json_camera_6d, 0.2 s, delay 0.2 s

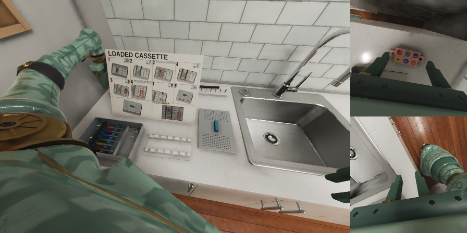R 357 155 255, 0 64 77, -41 70 -58, 30. L -381 -202 680, -2 65 76, 22 -74 64, 86. Base. Head 34 50. Camera 464, 0 -64 -77
{"right": {"position": [0.357, 0.155, 0.255], "rotation": [0.913, 0.310, -0.264, -0.407, 0.703, -0.583], "gripper": 0.030}, "left": {"position": [-0.381, -0.202, 0.680], "rotation": [-0.975, -0.179, 0.132, 0.222, -0.737, 0.638], "gripper": 0.086}, "base": [0.000, 0.000, 0.000], "head": [0.587, 0.874]}

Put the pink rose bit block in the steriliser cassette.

{"right": {"position": [0.357, 0.155, 0.254], "rotation": [0.913, 0.310, -0.264, -0.407, 0.703, -0.583], "gripper": 0.030}, "left": {"position": [-0.381, -0.180, 0.704], "rotation": [-0.973, -0.182, 0.143, 0.231, -0.743, 0.629], "gripper": 0.086}, "base": [0.000, 0.000, 0.000], "head": [0.587, 0.874]}
